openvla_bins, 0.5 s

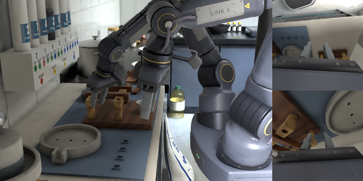R -145 42 1298, -26 81 53, -63 28 -73, 36. L 28 47 842, -15 91 40, -29 35 -89, 36. Base. Camera 565, 0 -95 -30

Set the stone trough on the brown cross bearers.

121 169 106 142 156 161 84 61 138 199 137 156 158 83 128 128 128
